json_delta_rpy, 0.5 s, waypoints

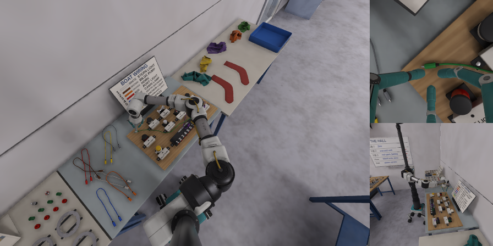R 650 -33 79, 15 20 -97, -83 -52 -23, 24, tips 0 -18 200, 16 9 199, -16 9 199. Base. Camera 34 -43 1106, 38 -27 -89, -59 -81 0

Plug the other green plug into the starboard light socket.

{"arm": {"position": {"x": -0.8, "y": -26.5, "z": -7.3}, "rotation": {"roll": 5.0, "pitch": -13.5, "yaw": 32.5}, "thumb": {"thumb_x": 0.0, "thumb_y": 0.4, "thumb_z": 0.1}, "index": {"index_x": 0.0, "index_y": -0.1, "index_z": 0.1}, "middle": {"middle_x": -0.3, "middle_y": 0.1, "middle_z": 0.1}}, "base": {"forward": 0.0, "left": -0.1, "turn_left": 0.0}}
